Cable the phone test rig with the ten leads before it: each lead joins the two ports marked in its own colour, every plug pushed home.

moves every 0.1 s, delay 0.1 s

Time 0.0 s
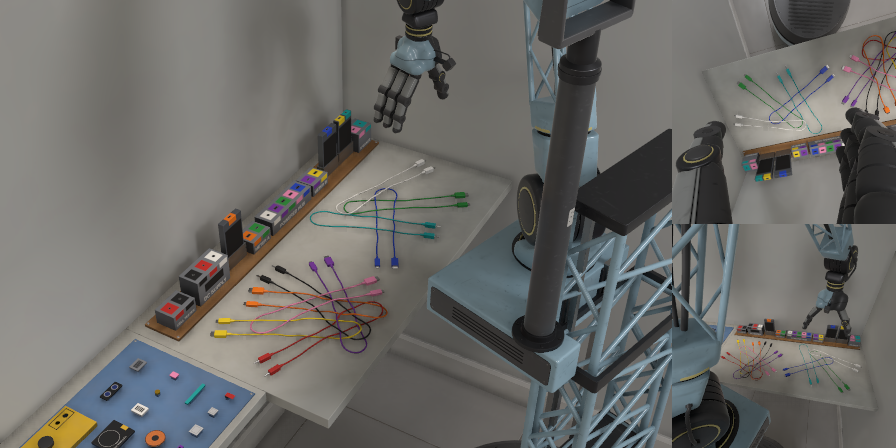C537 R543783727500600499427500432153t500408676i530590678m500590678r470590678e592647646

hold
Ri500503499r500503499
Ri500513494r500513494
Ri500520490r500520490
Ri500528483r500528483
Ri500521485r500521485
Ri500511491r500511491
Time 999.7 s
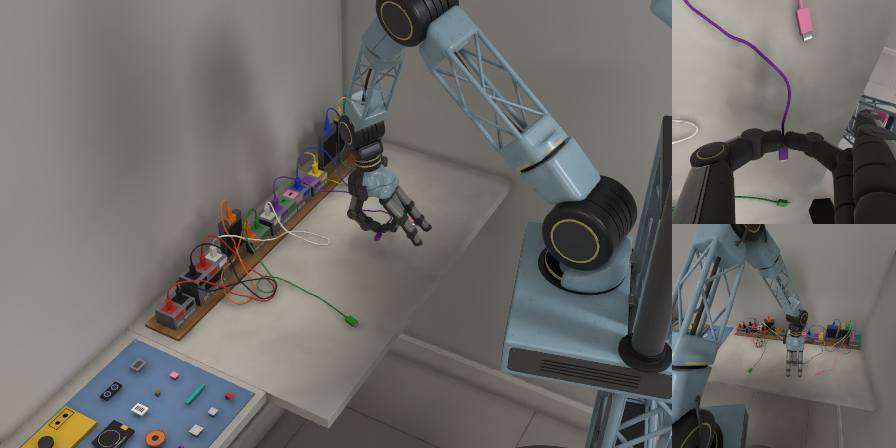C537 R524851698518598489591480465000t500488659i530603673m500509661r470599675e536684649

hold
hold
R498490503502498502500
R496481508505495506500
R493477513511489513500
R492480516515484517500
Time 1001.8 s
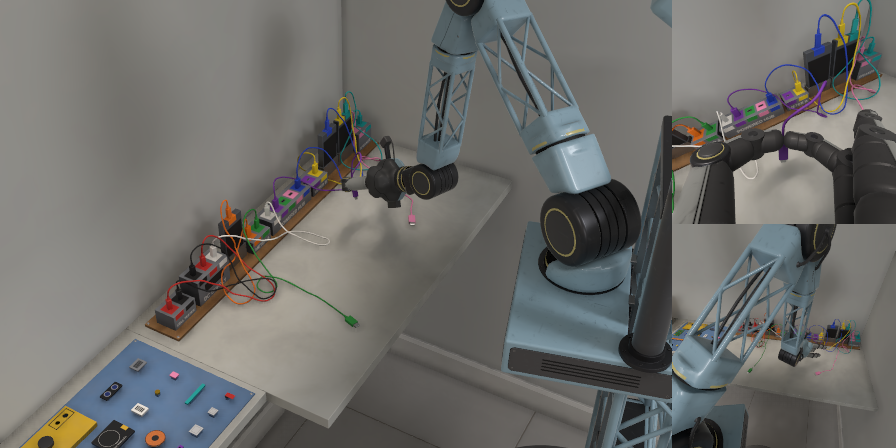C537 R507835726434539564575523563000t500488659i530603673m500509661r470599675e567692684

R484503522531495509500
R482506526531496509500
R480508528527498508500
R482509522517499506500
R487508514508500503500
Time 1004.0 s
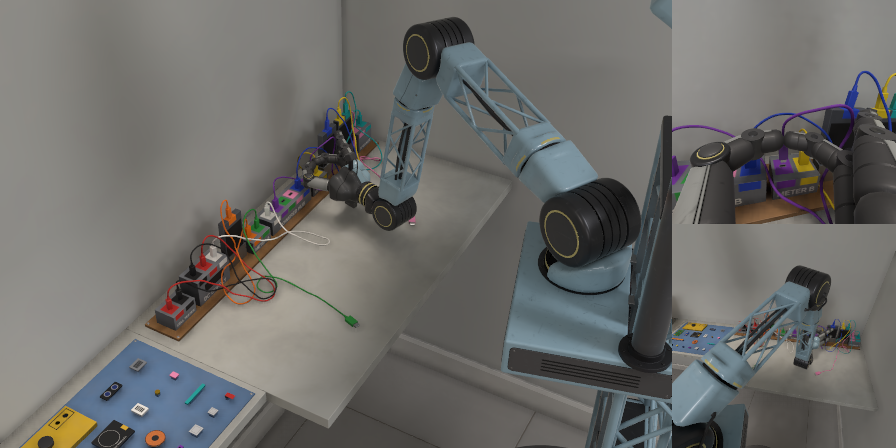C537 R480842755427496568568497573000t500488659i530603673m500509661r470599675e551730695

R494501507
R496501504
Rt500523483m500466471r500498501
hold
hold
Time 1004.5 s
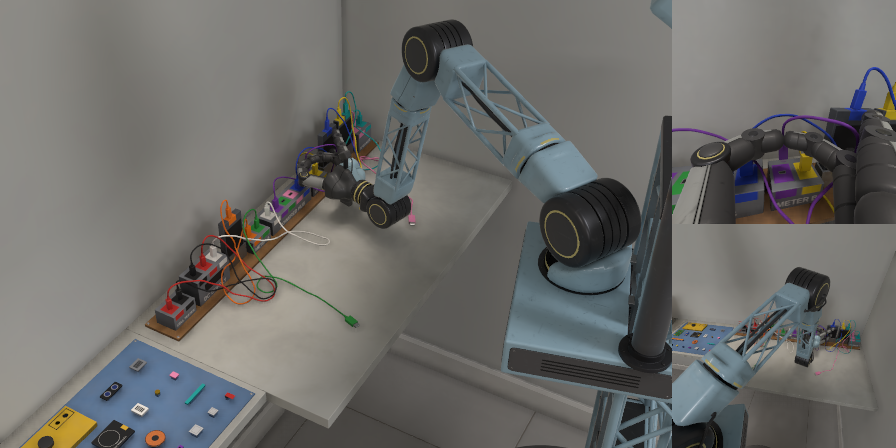C537 R478842757427497568569497573000t500488659i530608671m500509662r470598675e551731695

hold
hold
hold
hold
R500503499500498500500
R501507498501497500500
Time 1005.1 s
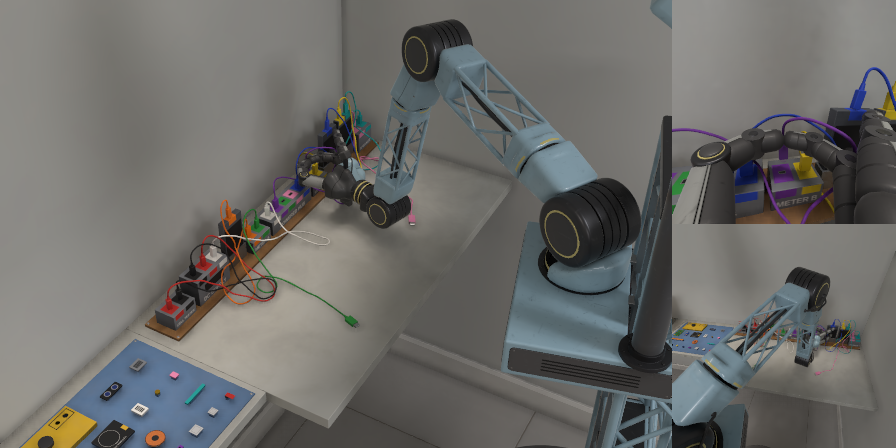C537 R478843757427497568568497573000t500488659i530608671m500509662r470598675e551731696

R502509497501497500500e497509501
R502508497501497500500
R501506499501498500500
R499505501
R498504502
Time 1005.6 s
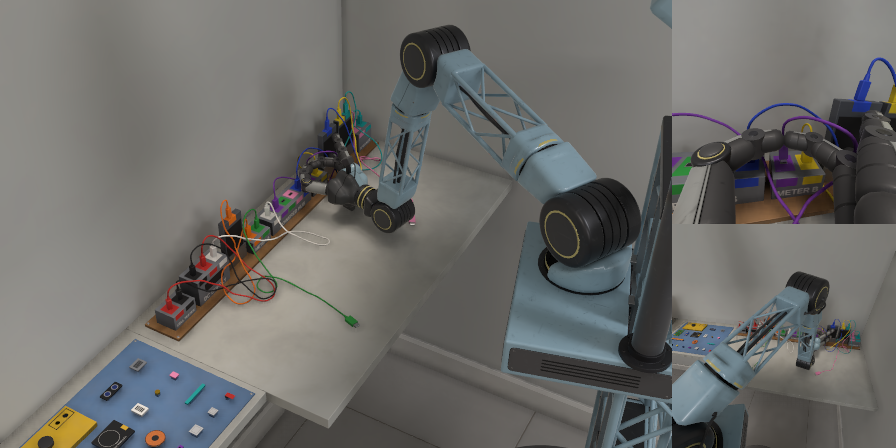C537 R479846756424496565566495575000t500488659i530608671m500509662r470598675e550735696

R497503502
R497503503
R496503503
R497503502m500469475
Rt500520486
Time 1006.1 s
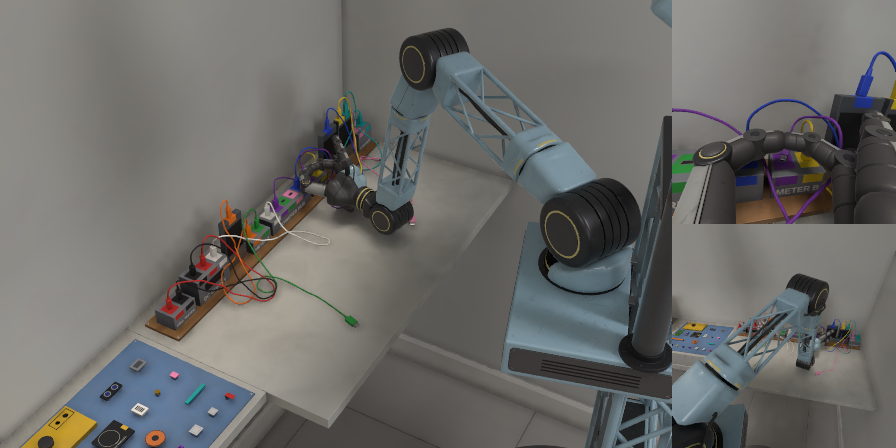C537 R479848757425496566566495575000t500490657i530608671m500506659r470599675e550736696

hold
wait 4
R499500500
R500500499
R502499497
R504498495
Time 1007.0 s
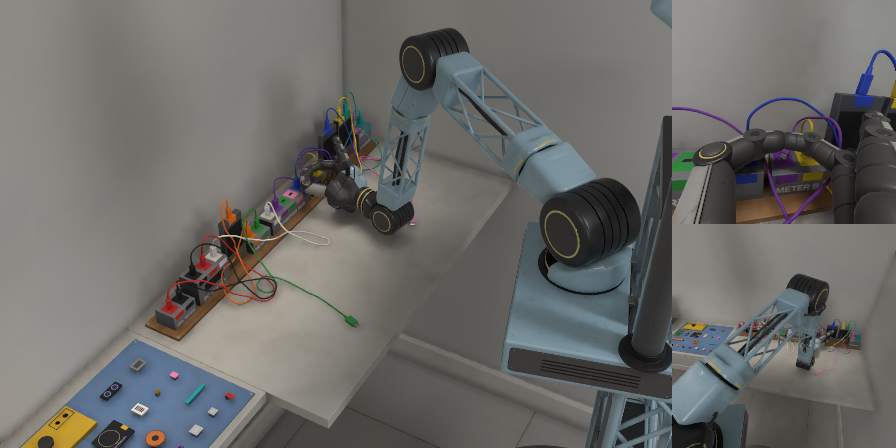C537 R479848756425496566566495575000t500490657i530608671m500506659r470599675e550736696

R506498494
R509498493r500498500
R511498491
R512497490r500499500
R513498488
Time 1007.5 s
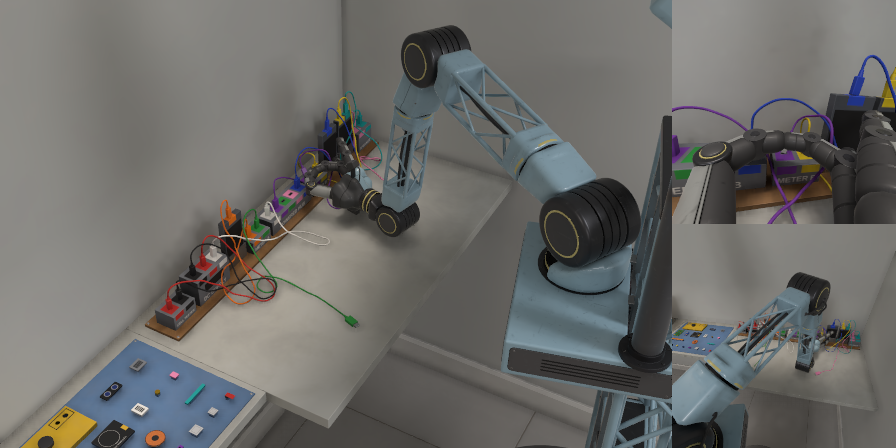C537 R483847753424496565565495576000t500490657i530608671m500506659r470595676e551734697

R514498488
R515498487
R514497488m500470476
R513496488t500516488i500496502m500474480r500492503
R512496489t500512491i500493504m500479485r500491504
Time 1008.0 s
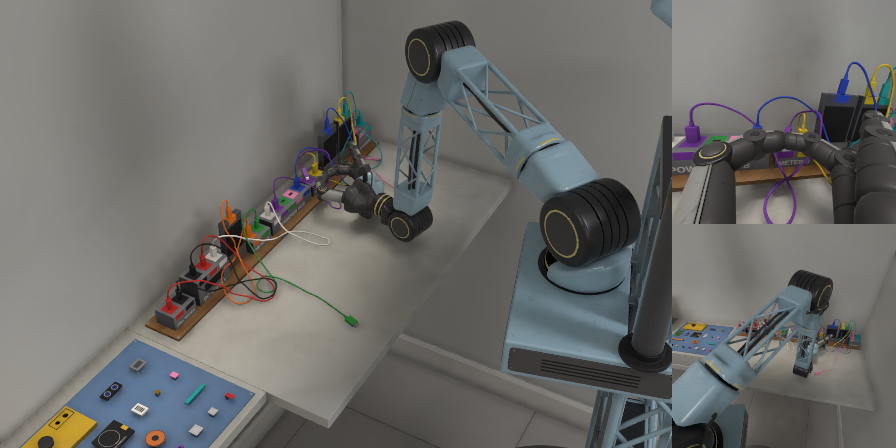C537 R490845746424496565565495575000t500490657i530607671m500506659r470595676e553732697

R510497491t500509493i500493504m500485489r500491503
R508498493t500505495i500491505m500490493r500491503
R504498496t500501498i500491504m500496497r500491503
Rt500498499i500497502m500502500r500497501
R500500500i500505497r500512496
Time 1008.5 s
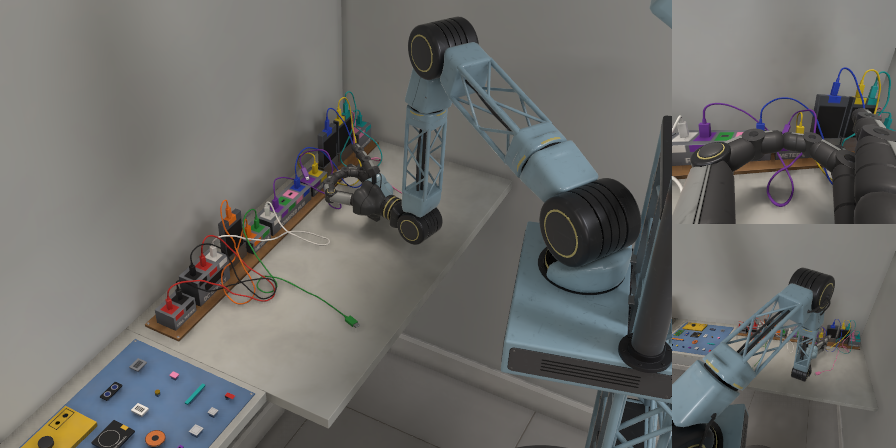C537 R494844743424496565565495576000t500488657i530594678m500507659r470581681e554730697

Rt500499500i500510494m500502500r500520492
Ri500515490r500521491
Rt500507496i500517489m500489493r500517492
Rt500515490m500477483r500509495
Rt500519486i500507495m500472477r500499500
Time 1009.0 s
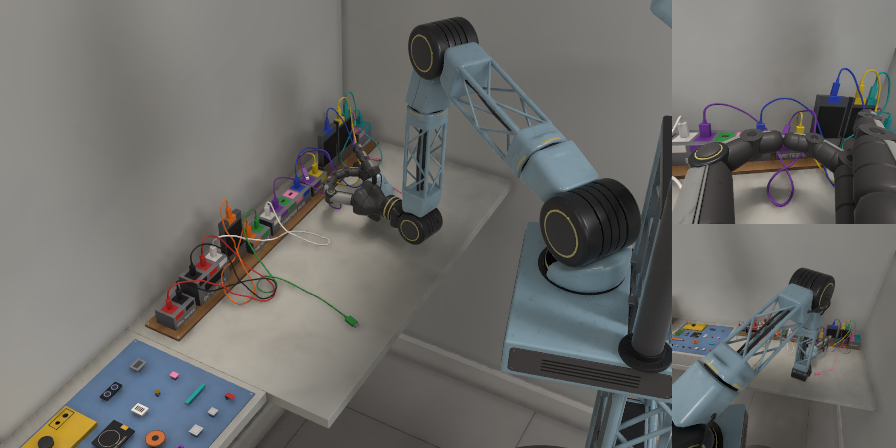C537 R494844743424496565565495576000t500488656i530608670m500507657r470606671e554730697

Rt500514490i500497502m500478483r500492505
Rt500510493i500492505m500483488r500492504
R500498500t500507495m500487491r500493503
R502490498497500500500t500496504i500503498m500500503r500503498
R503481497492500500500t500468518i500512492m500526515r500517490e507469493
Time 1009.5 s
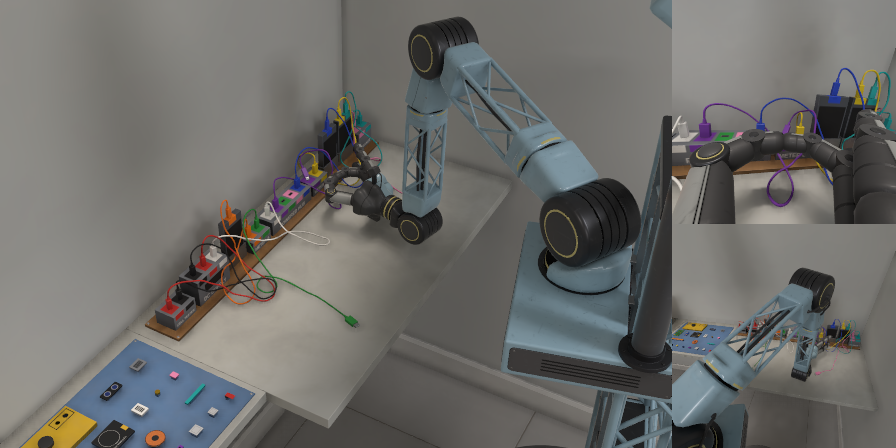C537 R494844743424496565565496576000t500489655i530600675m500506657r470597675e555728697

R502476499483500500500t500451519i500519486m500554521r500522487e516452489
R500478501474501501500t500453514m500549515r500519487e525442487
R500481502468503501500t500471505m500533506r500513490e530438483
R499483502466505500500t500488501i500507494m500512501
R498486503466506499500t500498499m500503500
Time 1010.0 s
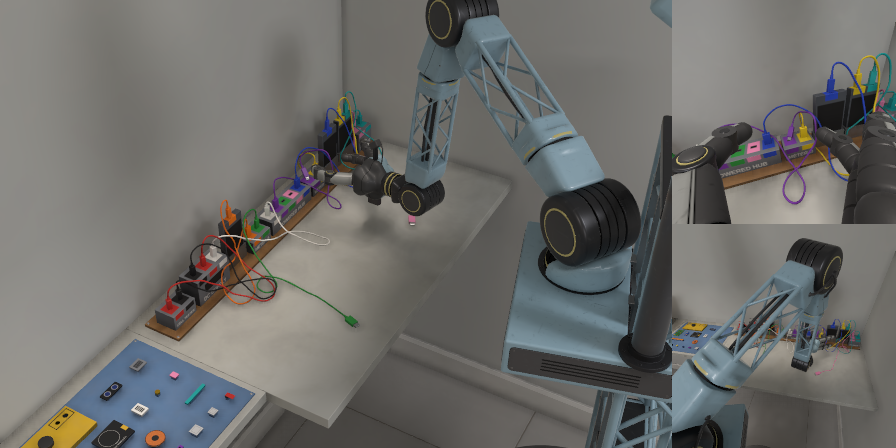C537 R495834743426517565567523571094t500441676i530613667m500558678r470622660e564707692

R497488504467508498500t500501499m500499500e523451475
R496489505468510498500e516458474
R495490505469512497500m500499500e515466478
R496491505469514497500t500500501m500498500e515473482
R496492506470515496500t500501500
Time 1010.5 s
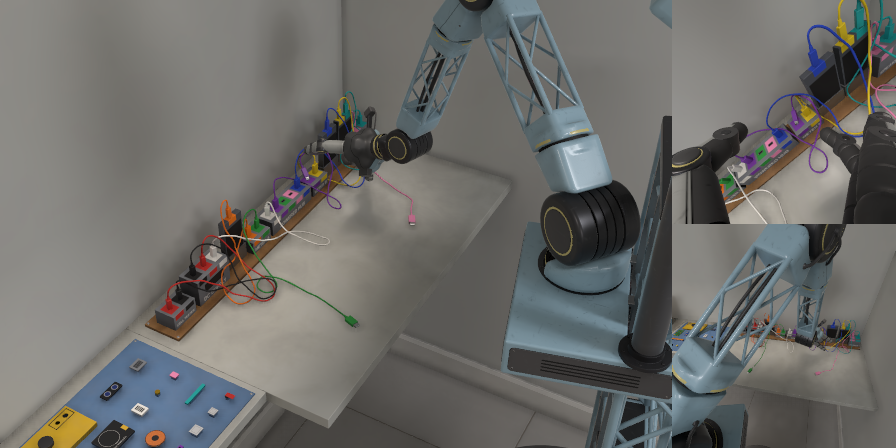C537 R493829745438557554577556529099t500438675i530613666m500560678r470624658e577682679

R494493506471517495500
R493493506471519494500t500501500
R492494505472520494500m500499500
R492495506474521493500t500501500
R492496507476521492500m500499500e457505482
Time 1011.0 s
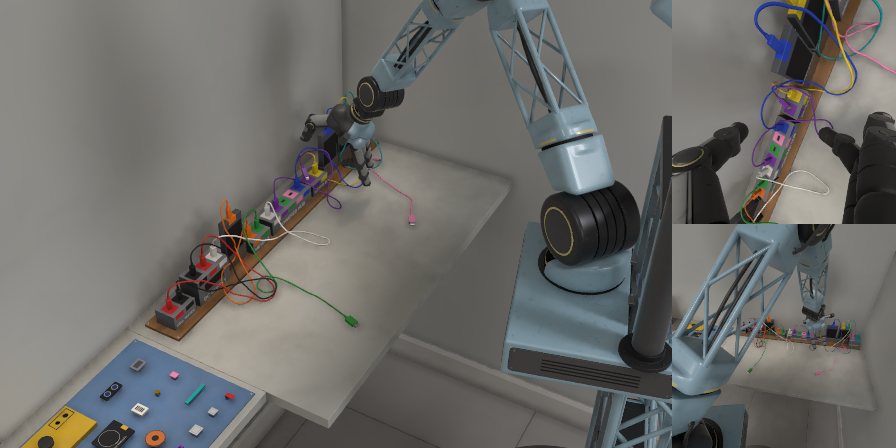C537 R491826748459585534582551472096t500439676i530613666m500559678r470624658e571678672

R490496508479521491500e455512485
R490498509481522489500e456520491
R487500511482522488500e455529497
R484502513484521489500e454536500
R484506512490514492500e460534500
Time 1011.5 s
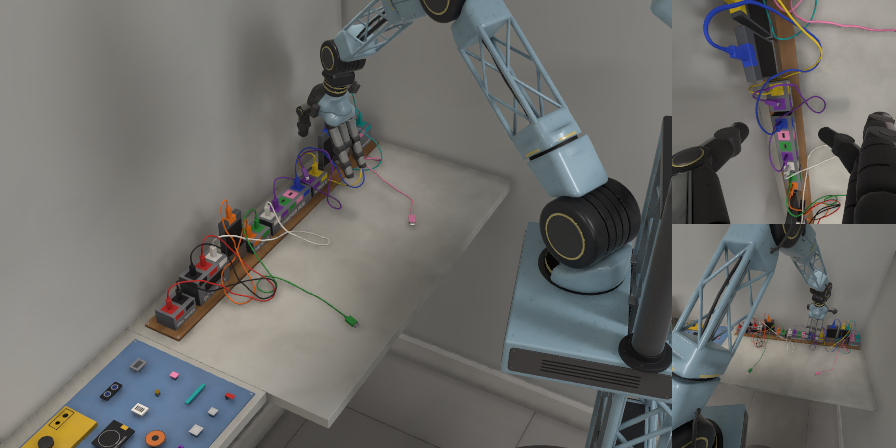C537 R485824752484598511567519428095t500440676i530613666m500558678r470624658e549689668

R486507509496506496500t500497500m500502500e471526498
R493504505e483514497
R498501502500500500500e491505496
Rt500499500
Rm500501500
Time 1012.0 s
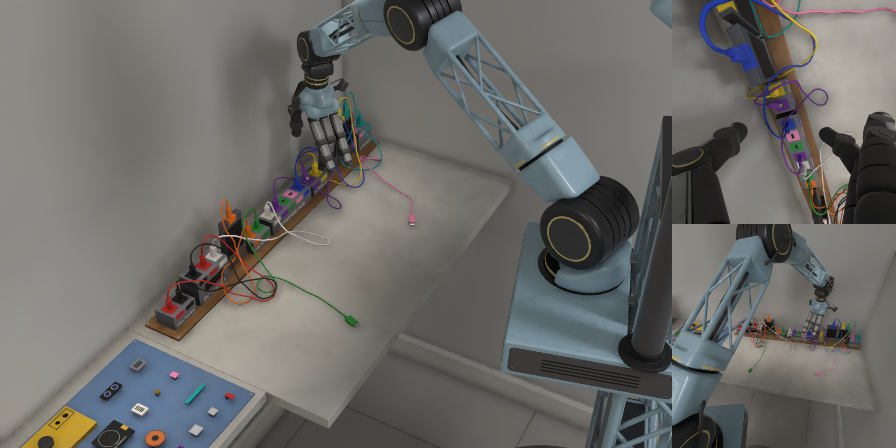C537 R480826755490599505561510421099t500438676i530613666m500560678r470624658e540696667

hold
hold
R500501500
R498506501501500499500e492506497
R495511503e485512495
R493518503e482517496
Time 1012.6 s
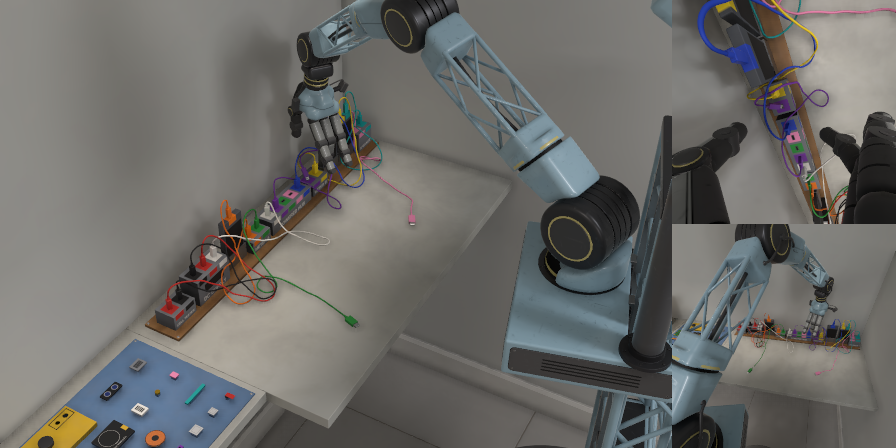C537 R480829756491599506561511422100t500438676i530613666m500560678r470624658e537699666

R495522503e482519497
R497526503e483521498
R496527503e484522499
R497528503
R498526502
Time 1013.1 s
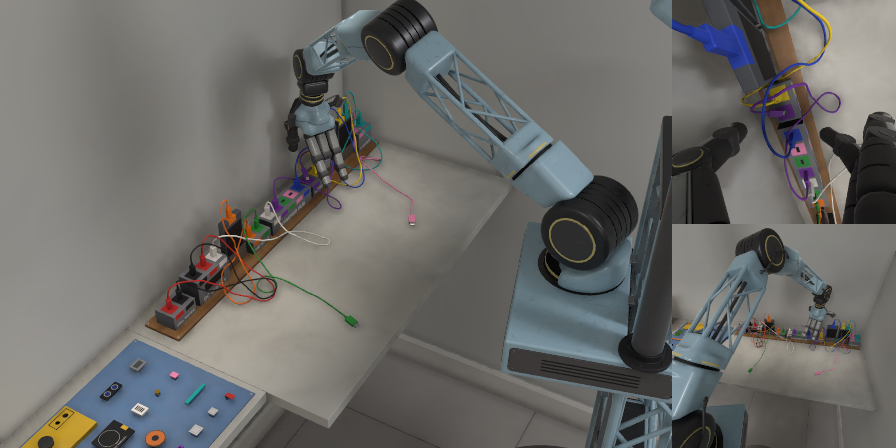C537 R477842757491599506561510422100t500438676i530613666m500560678r470624658e529710666

R500523501
R501519501
R501515501
R500511500
R500506500
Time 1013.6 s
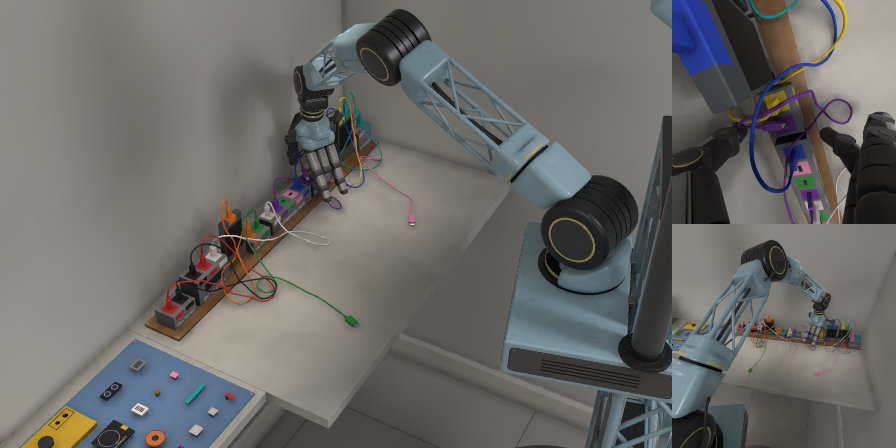C537 R477851758491599507561511422100t500438676i530613666m500560678r470624658e527716669

hold
R500500500
hold
hold
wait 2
R501500502t500501500i500511491m500499500r500501499
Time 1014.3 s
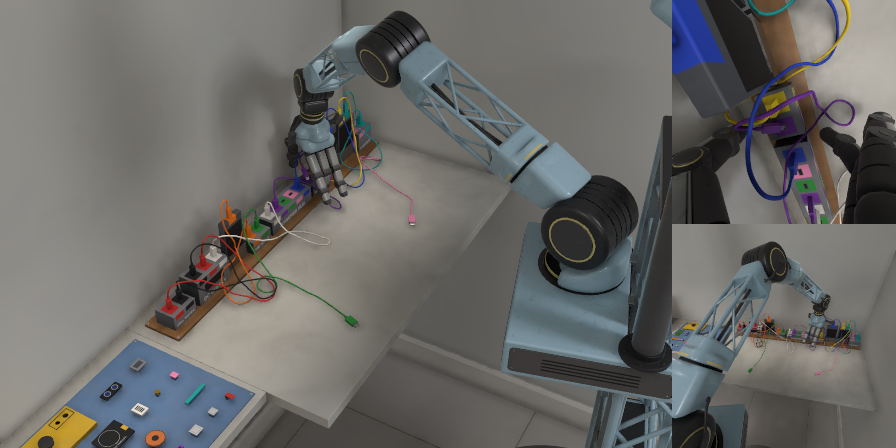C537 R477852758491599507561511422100t500438676i530613666m500560678r470624658e527716669

R502500503t500508500i500510492m500489500r500499501
R503500504t500502500i500510492m500499500r500501499
R502499503t500504500m500498500
R502499502499500499500m500499500
R501499502t500502500m500495500
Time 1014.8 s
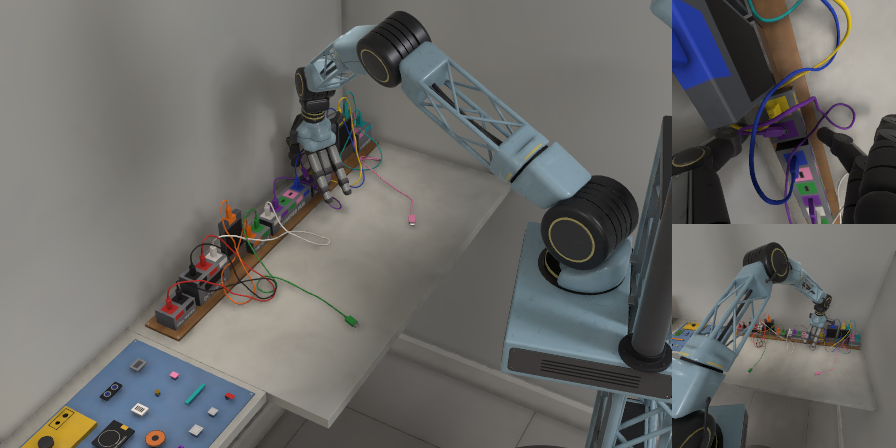C537 R478852759492599506561510422091t500442676i530623659m500556678r470623658e528717670

R501499502499500499500t500503500
Rt500504500m500495500
R500499500499500499500t500505500m500496500
R499499500t500505500m500495499
R499499501t500505500m500496498
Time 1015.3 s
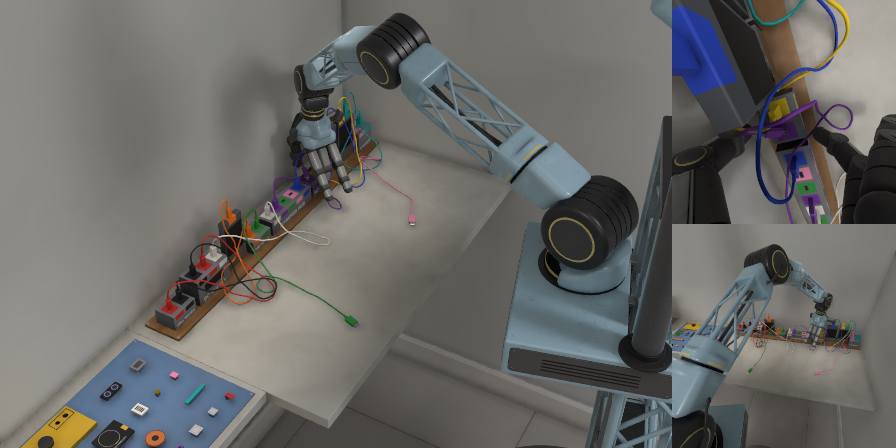C537 R478851760493600505561508422079t500447676i530623659m500549678r470623658e527718670

R500499501499500500500t500505500m500495496
R501499500499500499500t500505498m500496496
R500500500t500505496m500498497
Rt500505499m500494498
Rt500510500i500498501m500485496r500498502
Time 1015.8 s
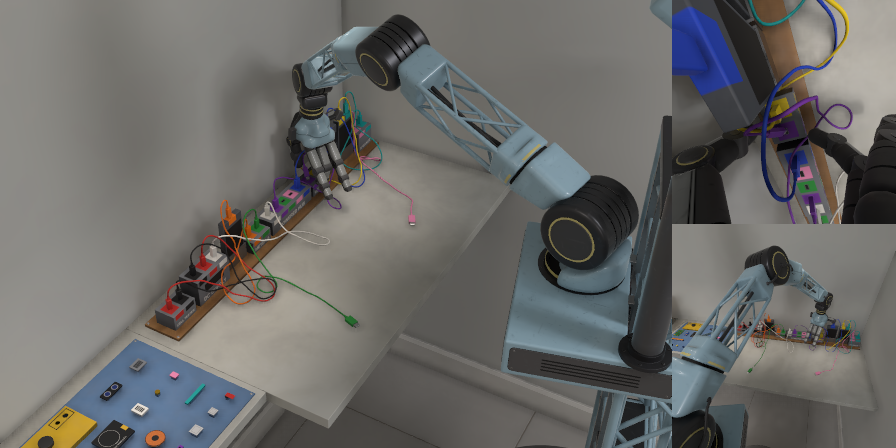C537 R478851760494600504562506421065t500454673i530623659m500542673r470623658e527719671

Rt500501498i500502498m500501500r500502498
Rt500499497i500504496
Ri500503497
Ri500505496r500503497
hold
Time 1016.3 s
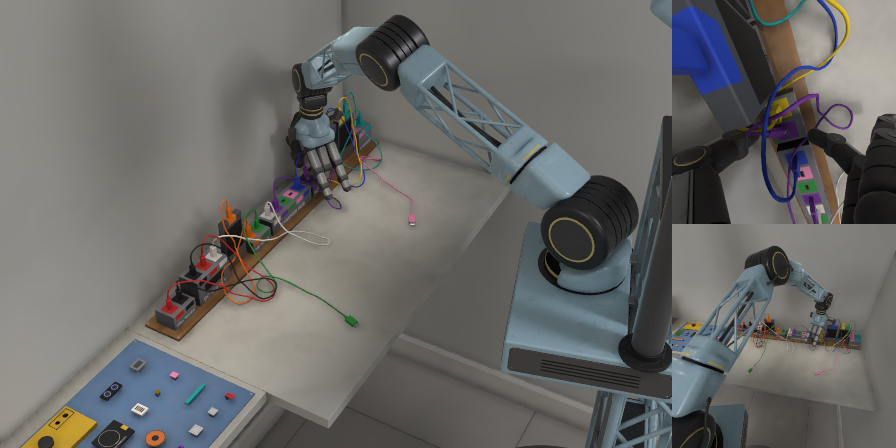C537 R478851760494600504562506421064t500455671i530620661m500542673r470623659e527719670

Ri500505496
Rt500502496m500499497r500502498
R500499500499500500500t500504498m500496499
Rt500510497i500498502m500486497r500499500
Rt500502496i500501499m500498496r500503497
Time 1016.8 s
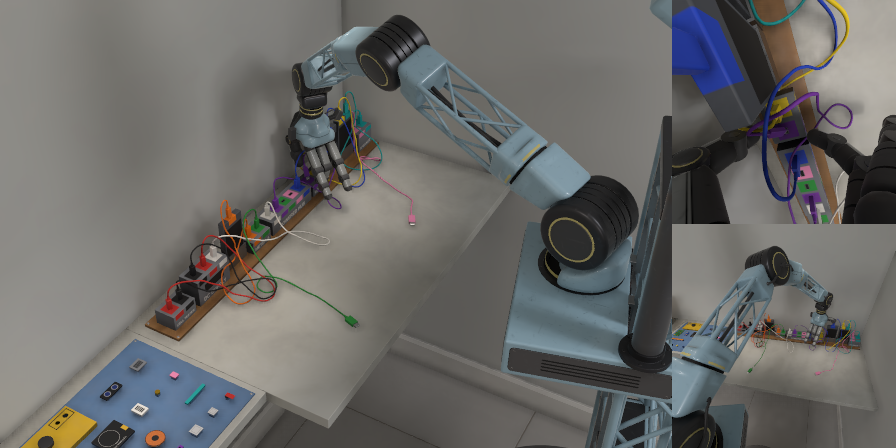C537 R478851760494600503562506421059t500457669i530624657m500540671r470621660e527719671

R500500500t500505497i500500499m500496499r500504497
R500500500t500512497i500497502m500483494r500502498
Rt500498498i500502498m500503497r500505496
Rt500502500i500503497m500495497r500501499
Rt500507497i500501499m500488494r500494504
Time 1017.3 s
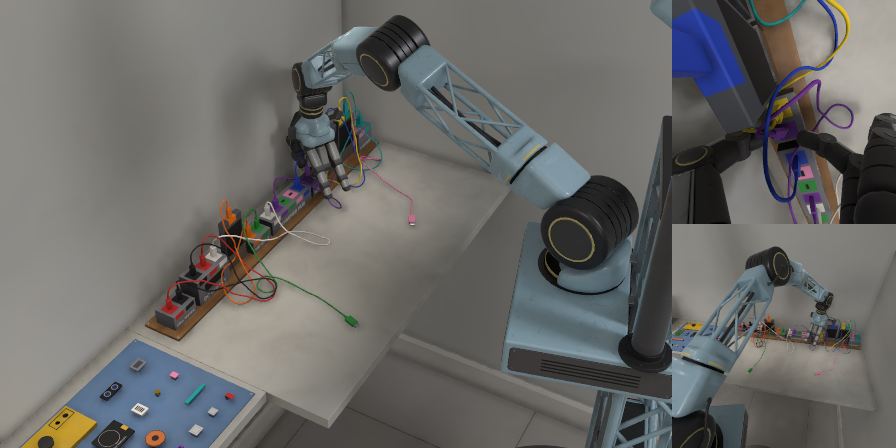C537 R478851760494600503562506421042t500465664i530619662m500531666r470623658e527719671

Rt500496497i500505495m500506497r500502498
Rt500501496i500505495m500501494r500502499
Rt500497497i500505496m500508498r500505496
Rt500496498i500505496m500506498r500502498
Rt500495500i500505496m500507501
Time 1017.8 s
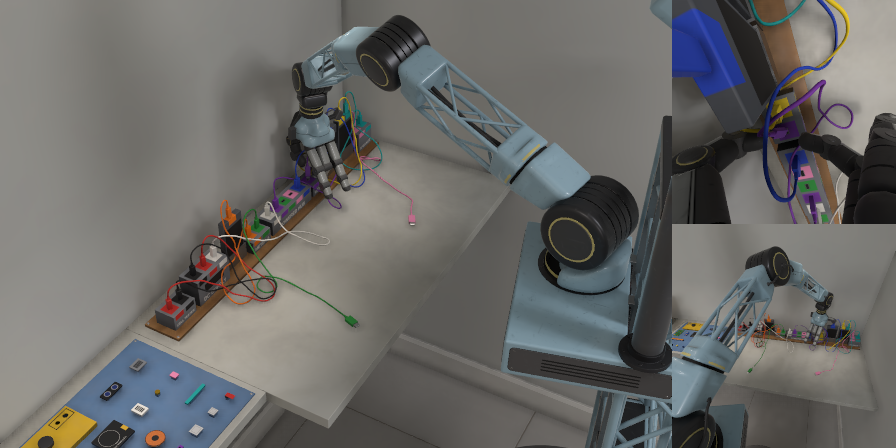C537 R478851760494600503562506421041t500466659i530620661m500530660r470624658e527719671

Ri500504496
Ri500503497
Rt500501499m500499499
R500500500t500502499i500503497m500497499r500499501
R500501500t500507497i500500499m500489496r500495504
R500502500t500502500i500504497m500498500r500501500
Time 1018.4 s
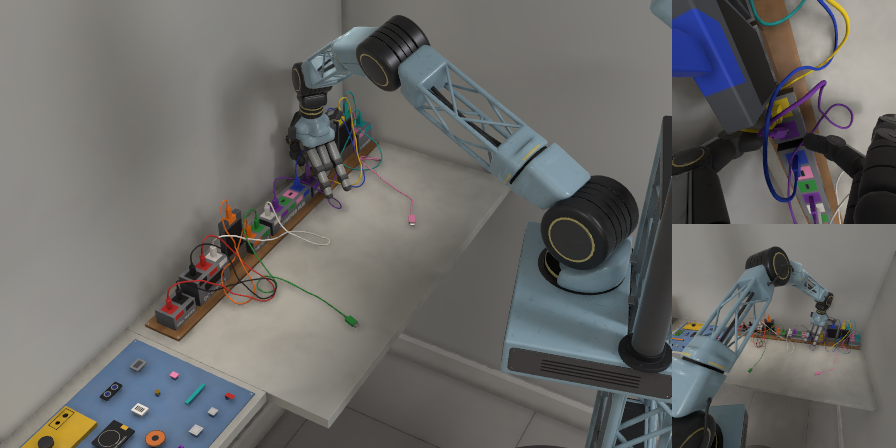C537 R478851760494600503562506421043t500465658i530620661m500531659r470623658e527720671

R499503500t500502499i500504496m500495499r500501500
Rt500500501i500505496m500502501r500502498
Rt500501500i500505496m500502501
Rr500501499
Ri500503497r500505496
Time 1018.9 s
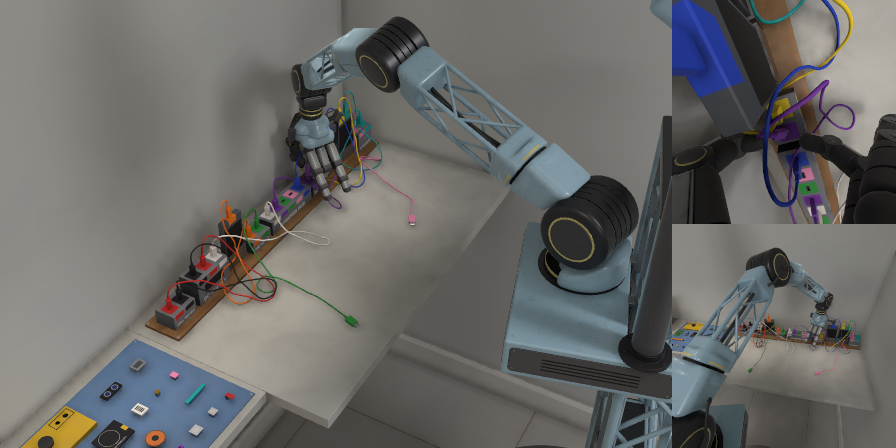C537 R478852760494600503562506421040t500467658i530624658m500530660r470620661e527720671

Rr500505496
hold
hold
R500501499500502500500t500501500m500499500
R500503499500504500500t500502500m500498500r500501499
R500504499500505500500i500499501m500497499r500501499
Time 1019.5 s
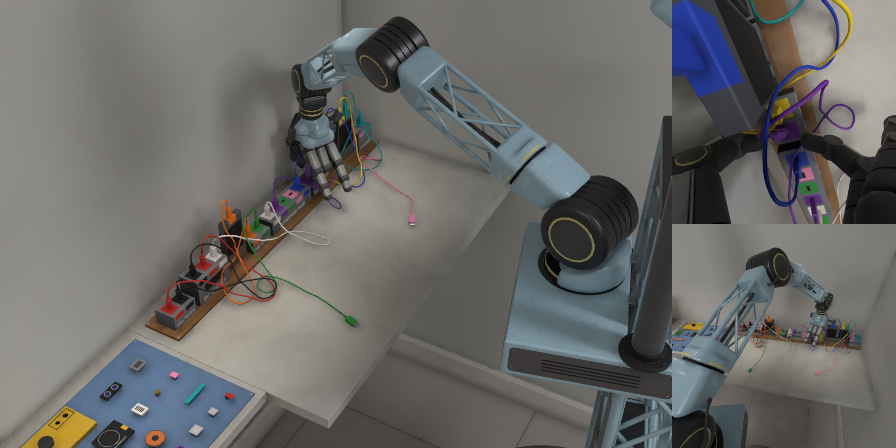C537 R478852760494600503560506420040t500468658i530625657m500530660r470624658e527721671

R500504499500505500500t500507498i500495505m500490496r500498502
R501503499500504500500t500503500i500501500m500498500r500502498
R501502499499504499500t500503499i500499501m500496499r500501499e495505497
R500502500499504499500t500509497i500498502m500487495r500499501
R500502499499503499500t500499501i500501499m500500502r500502498
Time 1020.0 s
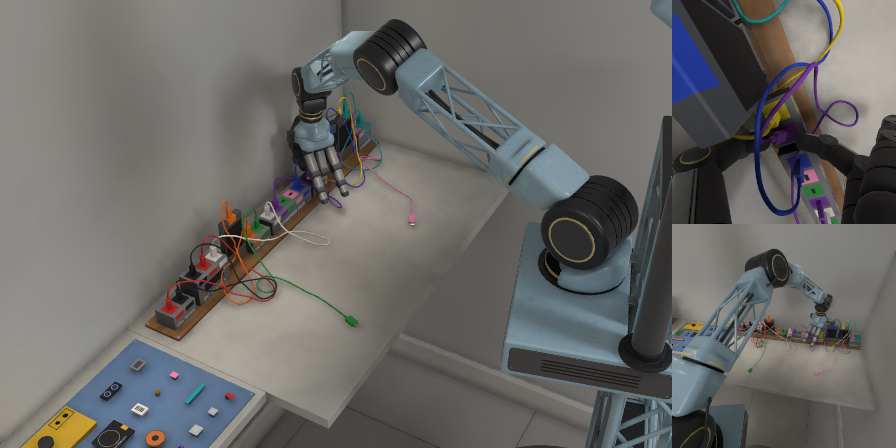C537 R478854760495600503553505416028t500472657i530623659m500524658r470622659e525722670

R500501499500502500500t500501502m500501503r500503497e496503498
R500499499500502500500t500499501m500501502e495502495
Rt500506498i500498502m500490496r500499500e496502496
Rt500501500i500501499m500499500r500503497
Rt500501501m500504502r500503497
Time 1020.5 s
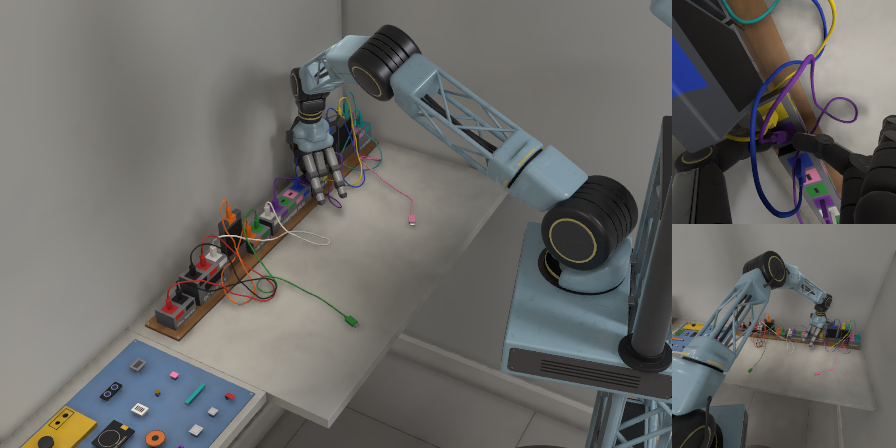C537 R478854759496600502550504414016t500476657i530623658m500516657r470619662e523724668

Rt500500501m500505503r500506494
Rt500501500r500503497
hold
Rr500506495
Rt500501500
